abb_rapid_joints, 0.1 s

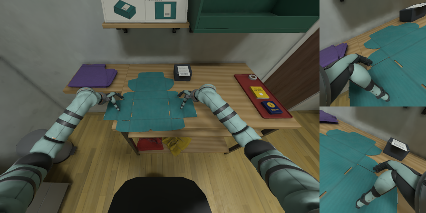R joints 42 32 -25 90 62 -74 63, 594 -128 797, -5 42 -90, 100 3 -4, 81, tips 13 -12 103, 18 90 103, 3 92 104. L joints 33 42 -15 93 70 -72 54, 580 245 797, -2 -42 -91, -100 -4 4, 81, tips 12 12 103, 18 -90 104, 5 -91 105. Torso joints 200. Base. Head 0 43. Camera 166 0 1312, 60 0 -80, 0 -100 0
T_ROB_R: MoveAbsJ [42.5,32.4,-25.4,90.2,62.0,-73.6,62.6], vmax, fine, tool0;
T_ROB_R: g_MoveTo 80.6;
T_ROB_R: Set_thumb [12.7,-12.0,102.7];
T_ROB_R: Set_index [17.7,90.5,103.4];
T_ROB_R: Set_middle [2.7,92.4,103.8];
T_ROB_L: MoveAbsJ [32.9,42.1,-14.9,93.0,70.0,-72.0,53.6], vmax, fine, tool0;
T_ROB_L: g_MoveTo 80.6;
T_ROB_L: Set_thumb [12.4,11.6,102.8];
T_ROB_L: Set_index [17.7,-90.5,103.7];
T_ROB_L: Set_middle [4.9,-90.7,104.6];
Set_torso [200.2];
Set_base [0.0,0.0,0.0];
Set_head [0.0,42.8];

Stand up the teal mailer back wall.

T_ROB_R: MoveAbsJ [38.1,34.6,-25.4,97.3,63.0,-76.5,66.2], vmax, fine, tool0;
T_ROB_R: g_MoveTo 75.9;
T_ROB_R: Set_thumb [12.7,-12.1,102.9];
T_ROB_R: Set_index [17.6,91.2,103.5];
T_ROB_R: Set_middle [1.4,82.3,105.8];
T_ROB_L: MoveAbsJ [28.5,43.7,-14.8,99.9,70.4,-73.8,57.7], vmax, fine, tool0;
T_ROB_L: g_MoveTo 74.5;
T_ROB_L: Set_thumb [12.4,11.8,102.9];
T_ROB_L: Set_index [17.7,-90.6,103.9];
T_ROB_L: Set_middle [3.4,-82.1,106.2];
